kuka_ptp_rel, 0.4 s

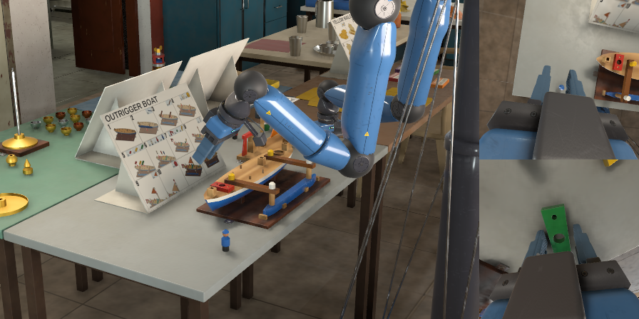R joints 20 3 90 0 -93 12, 432 -344 13, 0 0 -100, -54 -84 0, 48. L joints 45 -1 134 25 -106 -33, 410 420 263, 57 0 -82, 0 -100 -1, 30. Torso joints 754. Base. Camera -561 1890 901, 48 -81 -35, -86 -51 0

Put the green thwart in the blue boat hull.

R: GRIP(19.7)
